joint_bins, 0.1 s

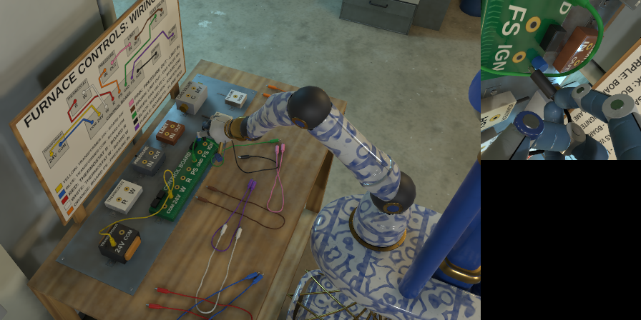R joints -14 40 -28 114 -13 -24 20, 672 -116 934, 78 -21 -60, 61 2 79, 13, tips 0 28 102, 8 -2 142, -5 -4 140. Torso joints 538. Base. Camera 127 798 2071, 26 -58 -77, -91 -42 1

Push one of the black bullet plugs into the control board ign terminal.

128 128 128 128 128 128 128 30 128 128 128 128 128 128 128 128 128 128 128 128 128
